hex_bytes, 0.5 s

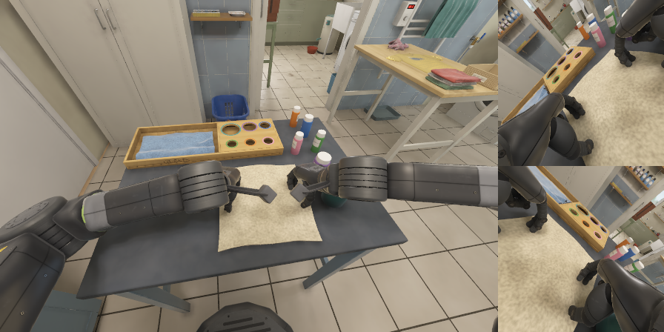R 151 430 283, 0 100 0, -29 0 96, 48, tips 15 15 124, 24 78 125, 6 78 125, -10 40 66, -21 39 59. L -36 430 268, 0 100 0, -13 0 -99, 47, tips 15 -15 124, 23 -78 125, 6 -78 125, -10 -40 66, -21 -39 60. Base. Head -9 37. Camera 447, 2 74 67, 100 -3 0

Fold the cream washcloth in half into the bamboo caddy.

802801809800800800A987F984B7FB7FD7C77FF7FC7BA80180080080080080080080180580E80080080095D8037C6800804848808800847801800800800800800800800800800800800
